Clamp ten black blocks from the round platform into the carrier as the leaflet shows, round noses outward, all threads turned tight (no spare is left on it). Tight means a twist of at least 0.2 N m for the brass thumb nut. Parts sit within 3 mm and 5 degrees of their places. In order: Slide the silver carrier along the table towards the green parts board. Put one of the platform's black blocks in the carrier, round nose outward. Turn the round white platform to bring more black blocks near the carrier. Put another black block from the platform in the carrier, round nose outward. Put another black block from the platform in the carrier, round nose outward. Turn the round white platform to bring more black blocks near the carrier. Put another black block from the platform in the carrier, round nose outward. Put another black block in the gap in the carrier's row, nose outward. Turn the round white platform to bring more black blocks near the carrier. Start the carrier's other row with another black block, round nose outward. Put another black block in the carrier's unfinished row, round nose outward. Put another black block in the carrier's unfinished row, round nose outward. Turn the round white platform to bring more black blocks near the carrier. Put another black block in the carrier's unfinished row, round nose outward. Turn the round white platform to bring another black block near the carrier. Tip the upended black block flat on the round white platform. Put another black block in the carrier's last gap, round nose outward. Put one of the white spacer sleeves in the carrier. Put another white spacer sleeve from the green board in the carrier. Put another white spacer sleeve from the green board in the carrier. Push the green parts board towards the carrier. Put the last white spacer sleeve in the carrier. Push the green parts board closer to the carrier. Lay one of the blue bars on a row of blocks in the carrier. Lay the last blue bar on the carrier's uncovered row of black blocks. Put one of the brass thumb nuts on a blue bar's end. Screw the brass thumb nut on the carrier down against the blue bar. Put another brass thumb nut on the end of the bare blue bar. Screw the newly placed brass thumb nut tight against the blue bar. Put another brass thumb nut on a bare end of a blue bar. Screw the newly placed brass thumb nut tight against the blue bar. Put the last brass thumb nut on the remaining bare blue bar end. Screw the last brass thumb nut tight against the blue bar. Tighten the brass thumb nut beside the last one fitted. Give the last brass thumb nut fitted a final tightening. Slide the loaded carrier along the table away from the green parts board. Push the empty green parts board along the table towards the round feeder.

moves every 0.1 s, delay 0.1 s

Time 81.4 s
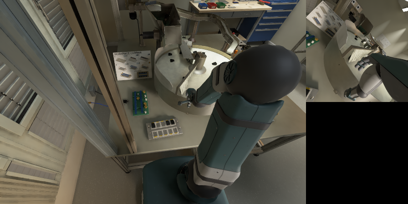C551 R558653379507598518515482597070t515504624i524589625m507589625e544534293

R521506551509504500500
R518510549509503500500
R515513541508503500500
R511516531506502500500
R506521517
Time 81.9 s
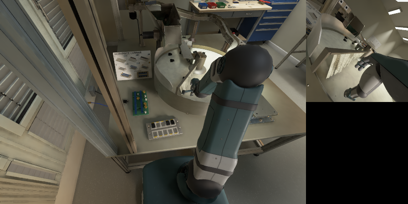C551 R569655403508595530522469592070t515504624i524589625m507589625e550543310

R502524506
R503520500501501500500
R507514498
R518509493500504500500
R532509491500506500500
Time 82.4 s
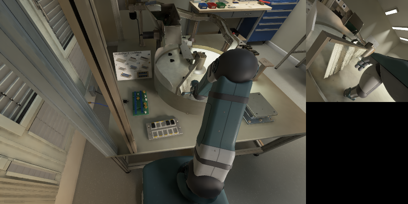C551 R572664408508594533524466591069t518505624i524589625m507589625e553549319

R544508490501508499500t494498501
R550508489501509499500t494498501
R553508491501510499500t493499501
R554509494501510499500
R555509497501509498500t496499500
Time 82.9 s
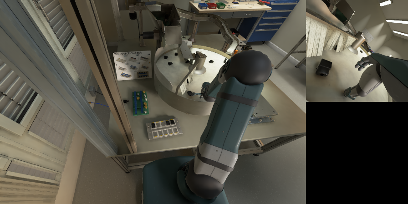C551 R592663403512594531537467587069t515505625i524589625m507589625e560549317

R555509499501509498500
R555509502501508499500
R555509505502508499500t501497500
R553509508502507499500t502497500
R550509510501506499500t503497499
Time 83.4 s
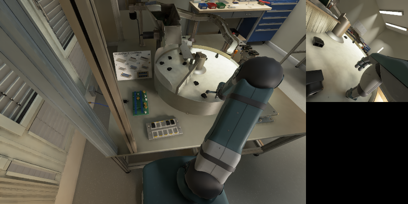C551 R620663403517594528550467580068t511506625i524589625m507589625e571554317

R541509510501505499500t504496499
R530507508t504496500
R516499505t505495500
R506490502
R502480500502500499500t504497500
